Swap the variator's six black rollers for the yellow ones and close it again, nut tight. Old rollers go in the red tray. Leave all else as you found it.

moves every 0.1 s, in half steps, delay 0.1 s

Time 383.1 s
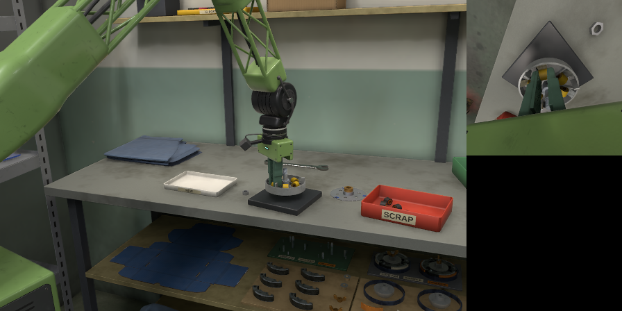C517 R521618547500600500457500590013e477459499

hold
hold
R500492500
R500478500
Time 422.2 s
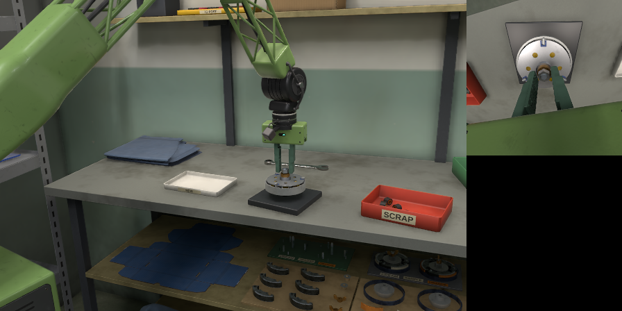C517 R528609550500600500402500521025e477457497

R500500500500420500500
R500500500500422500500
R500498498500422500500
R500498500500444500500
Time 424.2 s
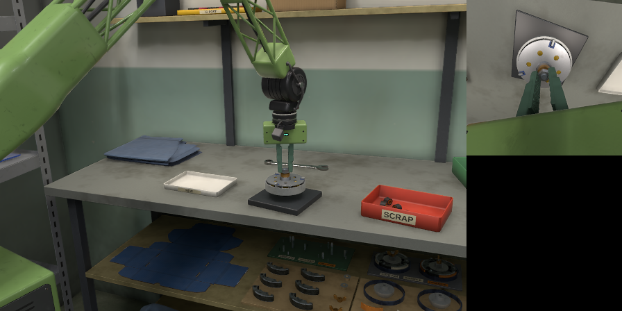C517 R528609550500600500402500521017e477457497

R500502500500580500500
R500502500500580500500
R500502500500580500500
R500502500500580500500
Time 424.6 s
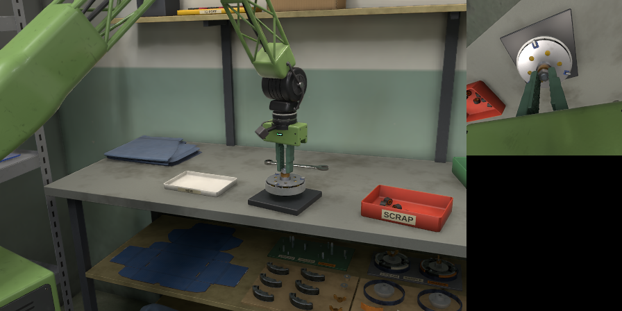C517 R528609550500600500432500574017e477457497

R500502500500578500500
R500502500500578500500
R500500500500580500500
R500500500500580500500
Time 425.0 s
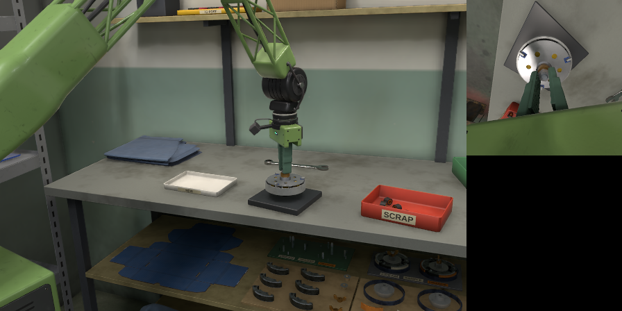C517 R528609550500600500486500599017e477457497

R500500500500578500500
R500500500500578500500
R500500500500580500500
R500500500500580500500
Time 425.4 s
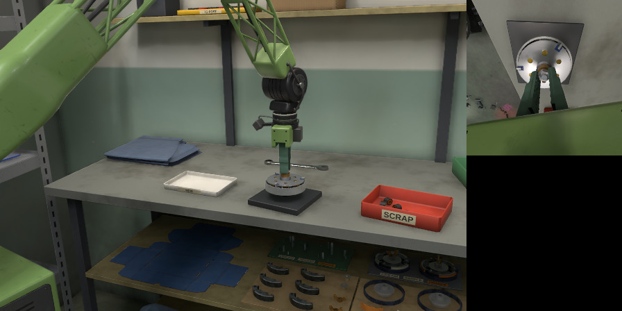C517 R528609550500600500546500589017e478457497

R500500500500578500500
R500500500500578500500
R500500500500580500500
R500500500500580500500
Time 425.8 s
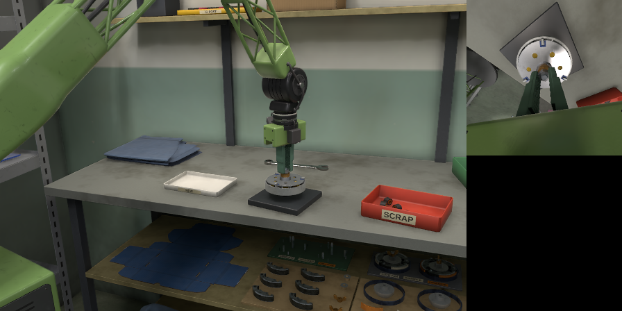C517 R528609550500600500588500547017e478457497

R500500500500578500500
R500500500500578500500
R500500500500580500500
R500500500500580500500
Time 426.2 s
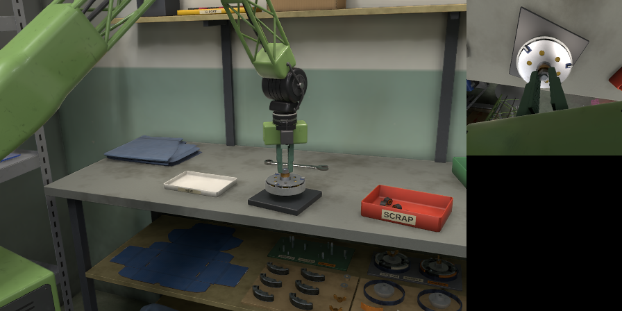C517 R528609550500600501599500488017e477457497

R500500500500578500500
R500500500500560500500
R500500500500528500500
R500500500500508500500
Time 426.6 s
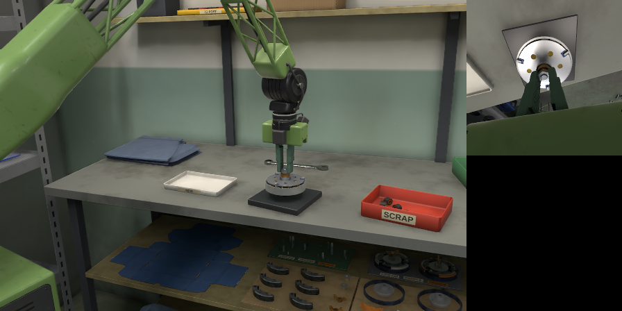C517 R528609550500600501585500448017e477457497

hold
hold
R500500500500498500510
R500500500500498500508
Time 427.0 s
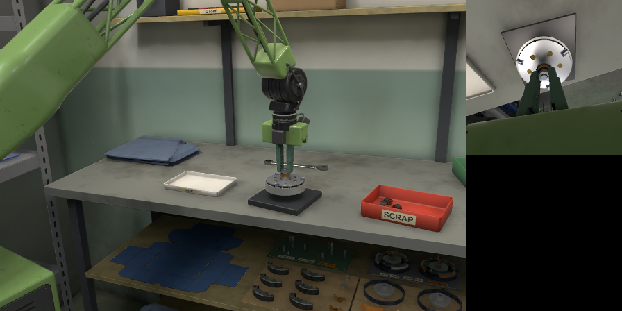C517 R528609550500600501585500448019e477457497

R500500500500500500500
hold
R500500500500482500500
R500500500500450500500
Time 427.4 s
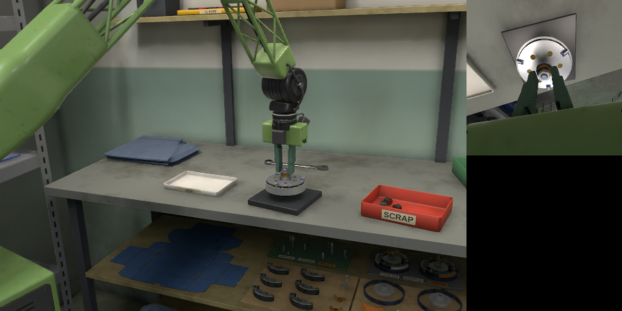C517 R528609550500600501588500453025e477457497

R500500500500428500500
R500500500500422500500
R500500500500420500500
R500500500500420500500
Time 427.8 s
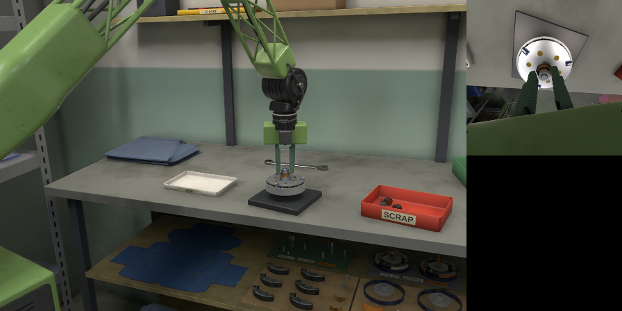C517 R528609550500600500600500509025e477457497

R500500500500422500500
R500500500500422500500
R500500500500420500500
R500500500500420500500
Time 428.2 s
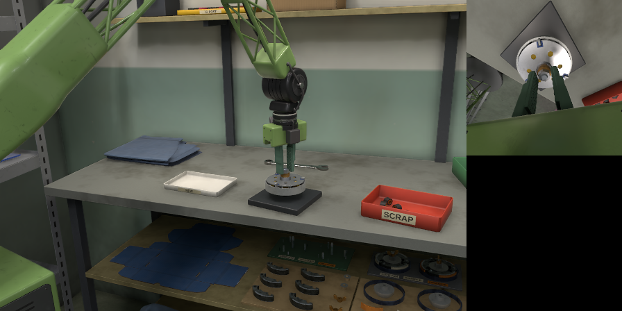C517 R528609550500600500577500564025e478457497

R500500500500422500500
R500500500500422500500
R500500500500420500500
R500500500500420500500
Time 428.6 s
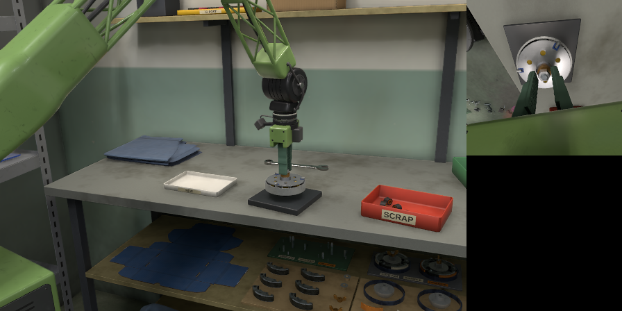C517 R528609550500600500526500597025e478457497

R500500500500422500500
R500500500500422500500
R500500500500422500500
R500500500500422500500
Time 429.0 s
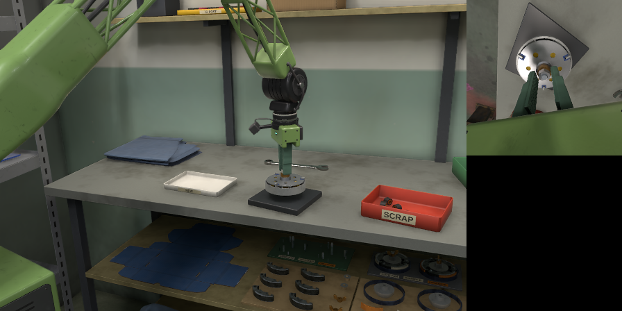C517 R528609550500600500467500594025e478457497

R500500500500420500500
R500500500500420500500
R500500500500422500500
R500500500500422500500
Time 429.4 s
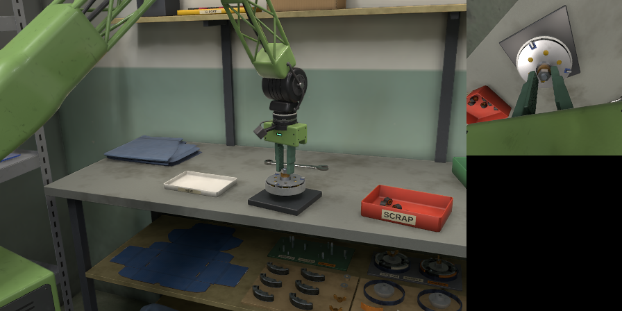C517 R528609550500600500419500558025e478457497

R500500500500420500500
R500500500500420500500
R500500500500422500500
R500500500500422500500
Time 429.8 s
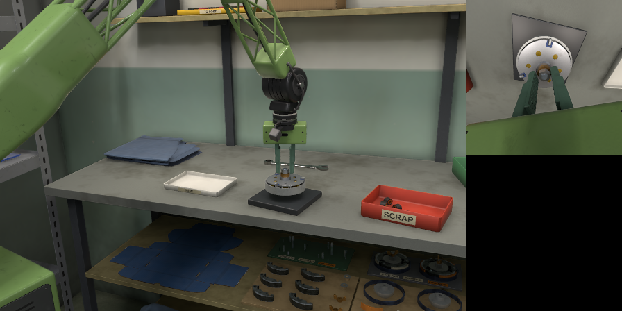C517 R528609550500600500400500501025e477457497

R500500500500420500500
R500500500500426500500
R500500500500456500500
R500500500500486500500
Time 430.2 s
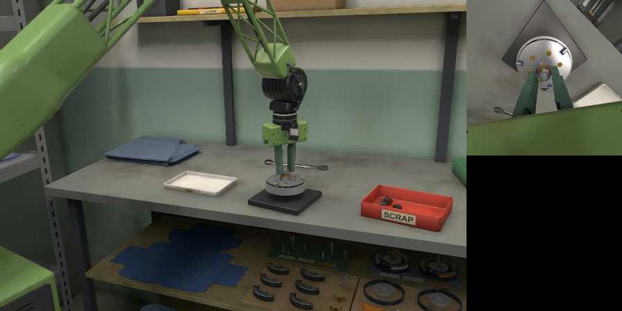C517 R528609550500600500412500453025e477457497

hold
R500500500500500500475
hold
hold
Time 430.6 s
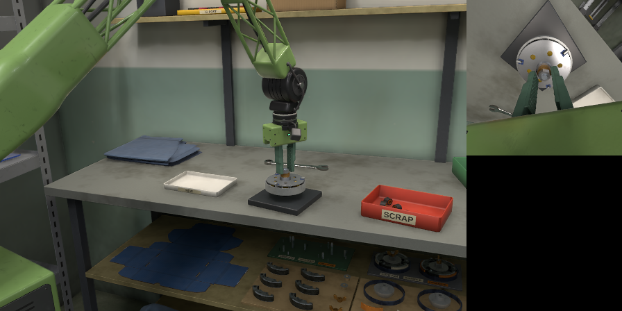C517 R528609550500600500412500452018e477457497

R500502500
hold
hold
hold
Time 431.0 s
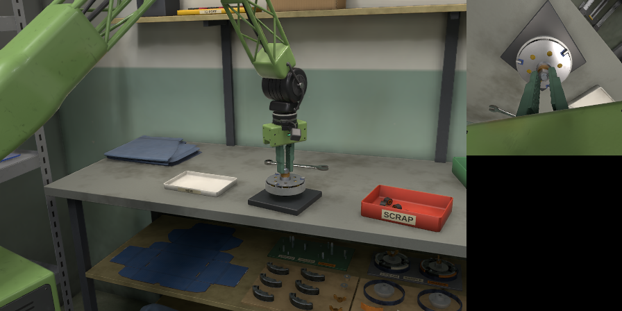C517 R528609550500600500412500452017e477457497

hold
R500500500500534500500
R500500500500570500500
R500500500500582500500
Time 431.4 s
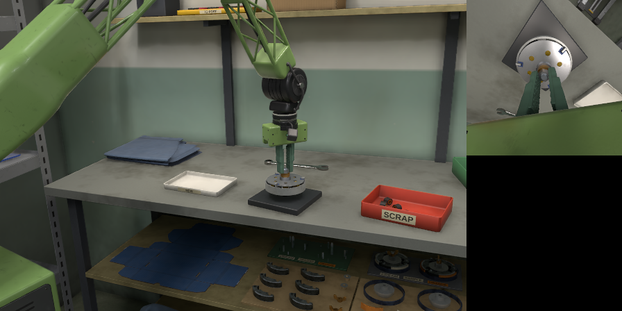C517 R528609550500600500403500477017e477457497

R500500500500582500500
R500500500498580500500
R500500500498580500500
R500500500500582500500
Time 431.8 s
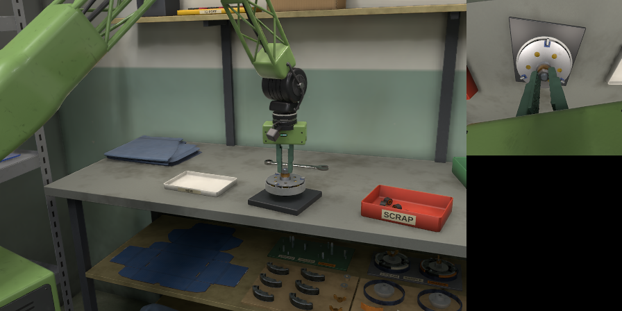C517 R528610550500600500408500538017e477457497

R500500500500582500500
R500500500500580500500
R500500500500580500500
R500500500500582500500
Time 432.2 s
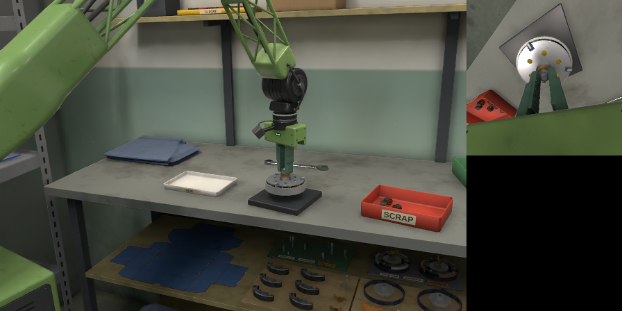C517 R528610550500600500447500585017e478457497

R500500500500582500500
R500500500500582500500
R500500500500582500500
R500500500500580500500
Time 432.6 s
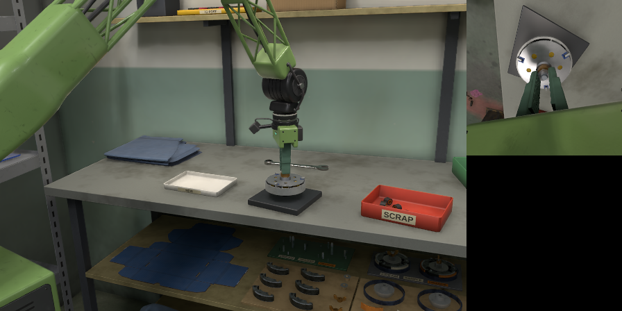C517 R528610550500600500508500600017e478457497

R500500500500580500500
R500500500500570500500
R500500500500540500500
hold
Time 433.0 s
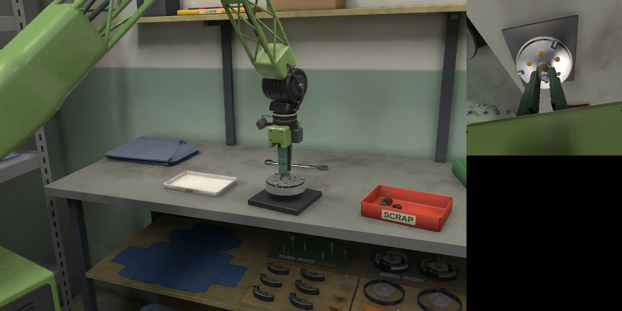C517 R528610550500600500553500585017e478457497

hold
R500500500500534500500
R500500500500568500500
R500500500500556500500
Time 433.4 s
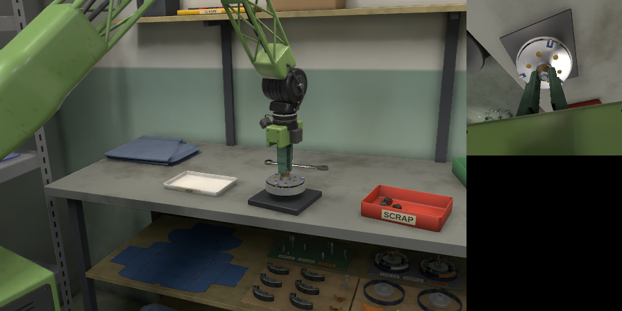C517 R528610550500600500573500568017e478457497

R500500500500524500500
hold
hold
R500500500500534500500
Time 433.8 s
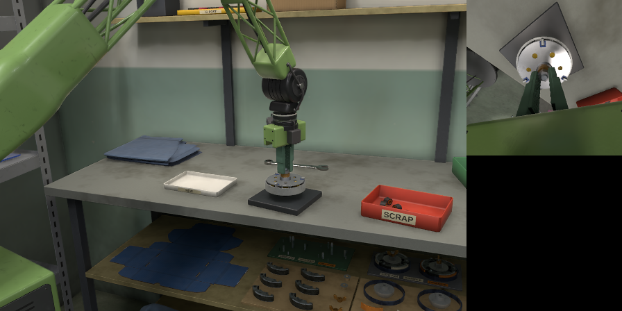C517 R528610550500600500580500560017e478457497

R500500500500568500500
R500500500500558500500
R500500500500528500500
hold
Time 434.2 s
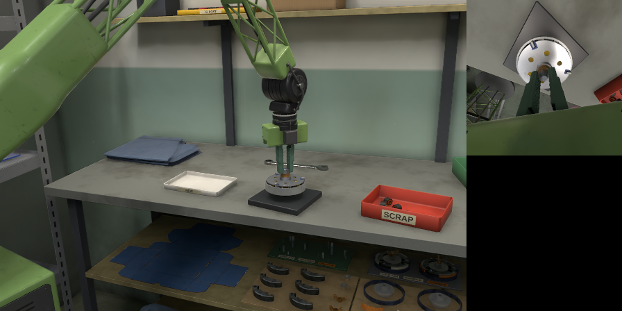C517 R528610550500600501596500529017e478457497

hold
R500500500500502500510
R500500500500502500508
hold
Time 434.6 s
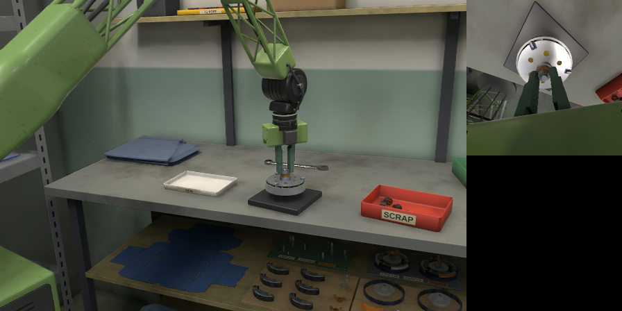C517 R528610550500600501596500528027e478457497

hold
R500498500
R500484500
R500472506500498500500
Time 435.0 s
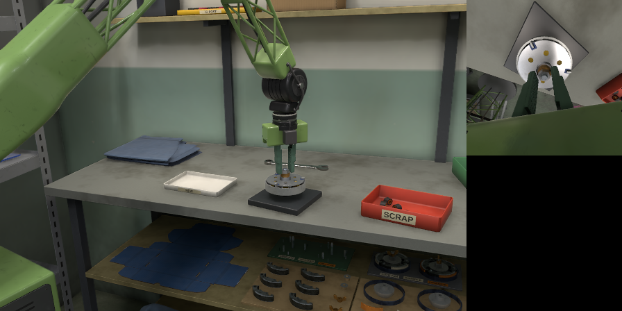C517 R528608550500600501596500527025e477456496

R501470529500492500500
R502482556500484500500
R504498582500474500500
R506510599500468500530
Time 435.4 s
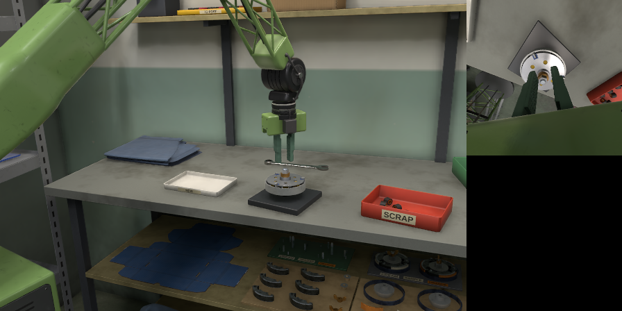C517 R529604562500600501592500539025e475459501

R506516607500466500500
R506520605500466500500
R504522604500468500500
R504524604500468500500
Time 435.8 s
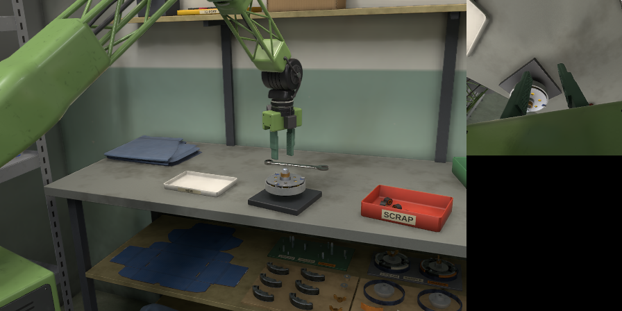C517 R530608585499600499579501561055e474473514

R506522607502466499500
R506522605502468499500
R504524604502468500500
R505526602500468500500
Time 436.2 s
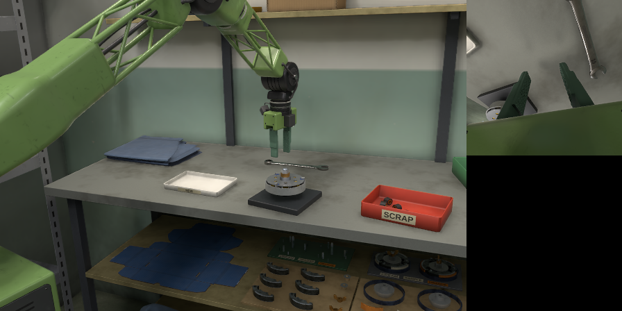C517 R530613608499600500561501579055e474491527

R506526599500468498500
R505526592502470499500
R504524565502480500500
R503520538502488500500
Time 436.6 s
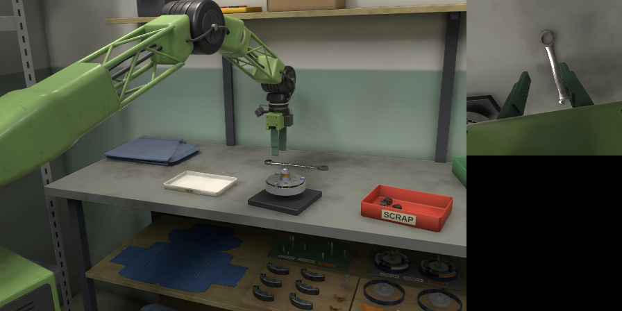C517 R531619627499600499543501590055e473513537

R502508517
R501502504
hold
hold
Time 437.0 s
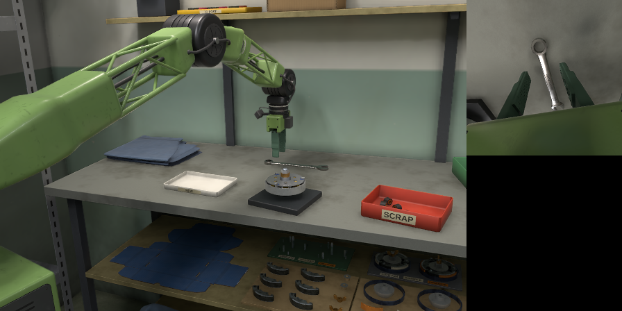C517 R531620629499600500541500591055e473516538

hold
hold
hold
R509504496500500500472
R521510491
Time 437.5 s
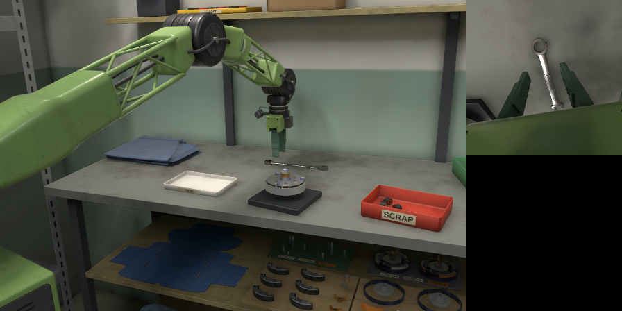C517 R532620629500600500541500591055e474516538

R535518486500498500500
R539524483
R536532482
R528536487
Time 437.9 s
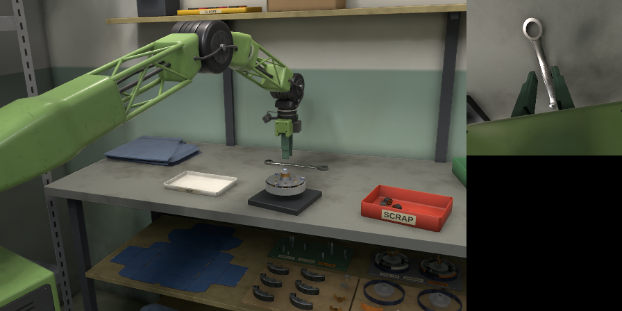C517 R540625626499600500540500591027e479522536

R514532495
R502526499
R500514500
R500506500
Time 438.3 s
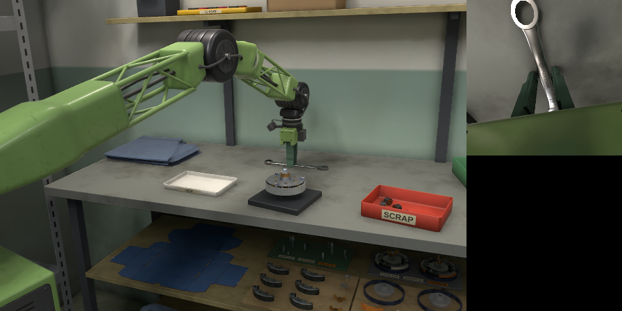C517 R542630625499600500540500592027e480526536

hold
hold
R500502500500498500473
hold
hold
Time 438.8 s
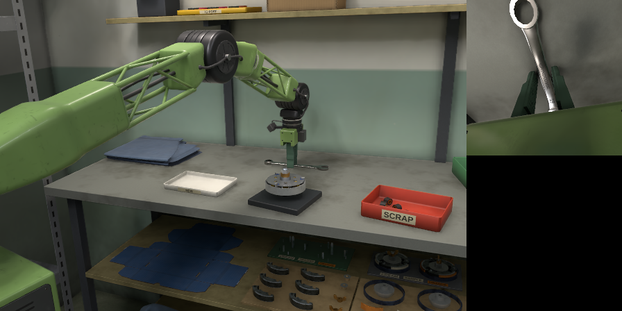C517 R542631625500600500540500592019e480526536

hold
hold
hold
hold
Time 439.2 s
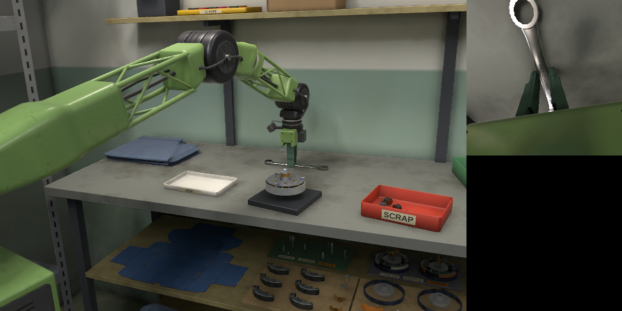C517 R542631625500600500540500592017e480526536

hold
R500484500
R498466500
R497448497
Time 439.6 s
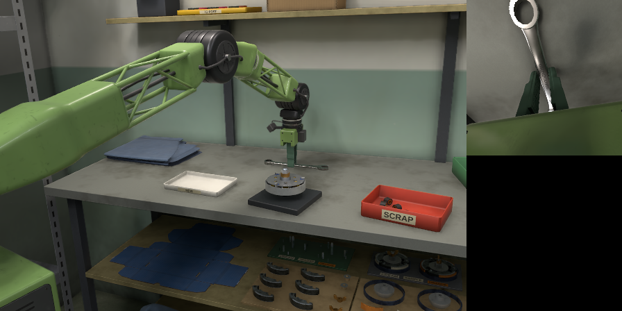C517 R542629625500600500540500592017e480523536

R494442492
R478444472498502500500
R458454448498504500500
R445462432500504500500
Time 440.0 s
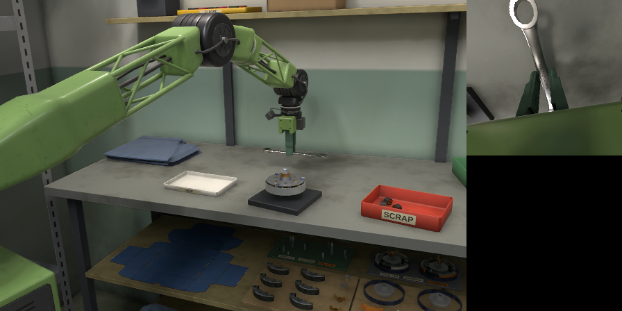C517 R538617621500600500541500591017e476506532

R441470423
R438474420500504502500
R436478420
R436478420498504500500
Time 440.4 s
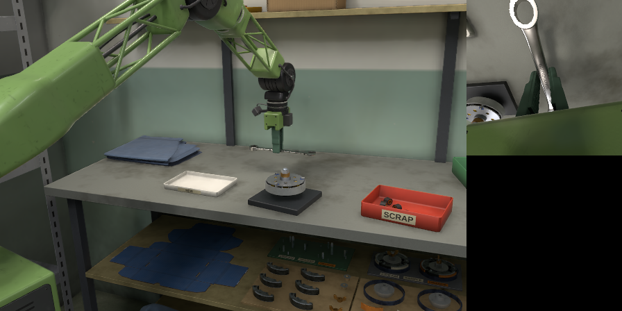C517 R525611604500600501543499590017e470481523

R438480420498504500500
R436480420
R438482420498504501500
R438482420
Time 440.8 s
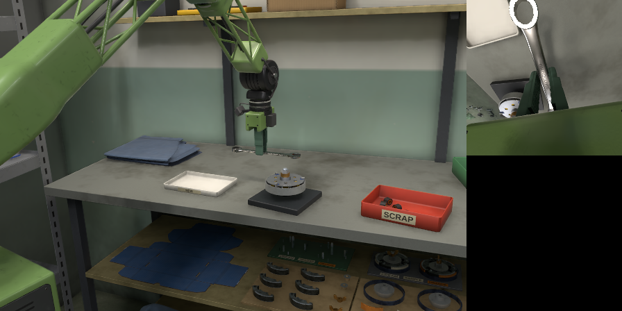C517 R511607586500600501545499589017e463463514

R438486420500504502500
R443496425
R450506436498504500500
R469518459498502500500
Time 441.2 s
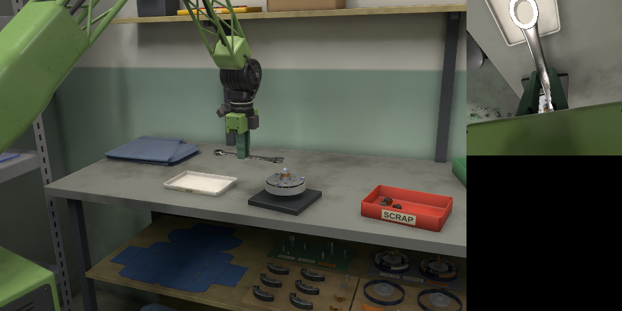C517 R498605568500600501548500588017e457452507

R487524484
R499520498
hold
hold
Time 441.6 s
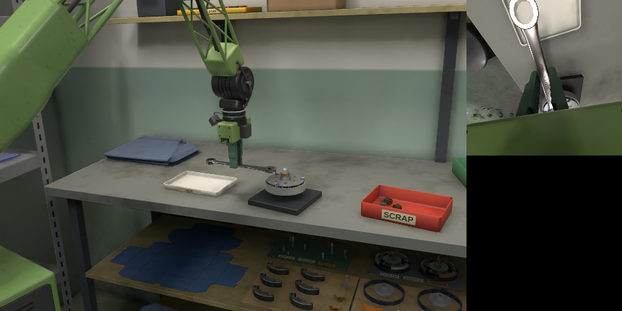C517 R495610565500600500548500588017e457453508

R502498500
hold
hold
R506500500
R513500497
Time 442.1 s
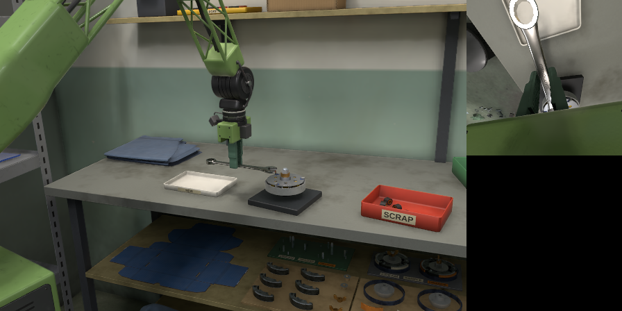C517 R495609565500600500548500588017e458453508

R516500496
R516498494
R517498496
R517498496
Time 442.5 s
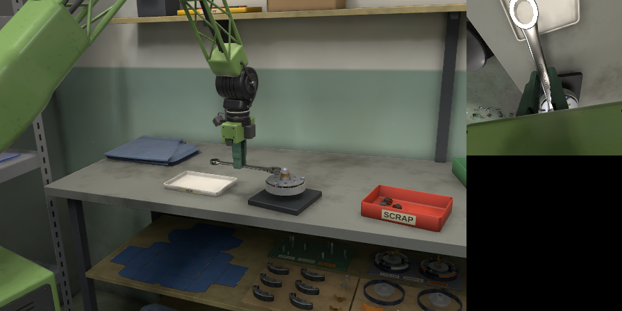C517 R499609564500600500548500588017e460453507

R516500496
R515498498
R509498498
hold
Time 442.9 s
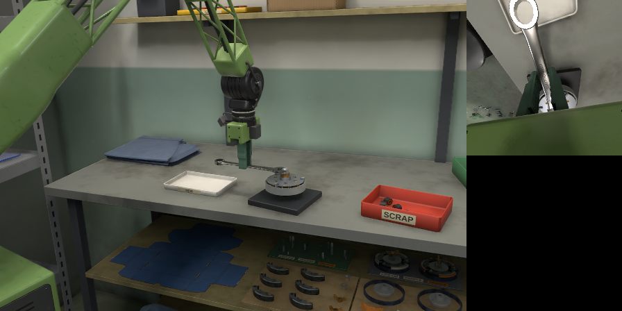C517 R502609563500600500549500587017e462454507

hold
hold
R506500500
R515500500500502500500
R516498508500514500500
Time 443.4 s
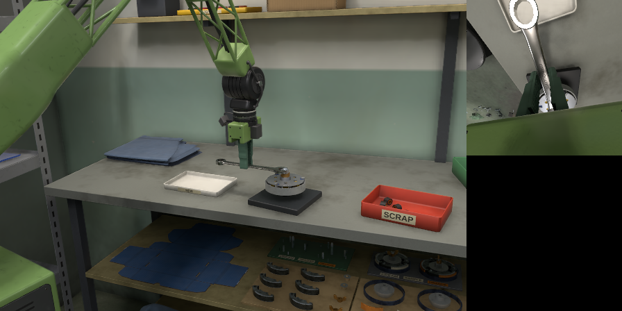C517 R503609563500600500549500587017e463454506

R515498520500524500500
R516500525500530498500
R520500526500532498500
R520500526502532499500
